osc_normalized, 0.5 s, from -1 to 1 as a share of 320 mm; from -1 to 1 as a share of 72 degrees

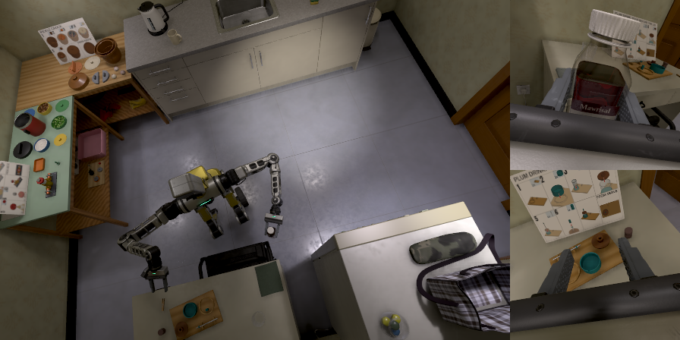R 463 -397 324, 80 -36 -49, -41 -91 -1, 61. L 470 265 148, 77 -64 0, -64 -77 0, 55. Base. Camera 710 278 1795, -37 5 -93, 46 88 -13

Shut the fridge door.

[0.000, 0.000, 0.000, 0.000, 0.000, 0.000, -0.11, 0.000, 0.000, 0.000, 0.000, 0.000, 0.000, 0.19, 0.072, 0.000, 0.000]
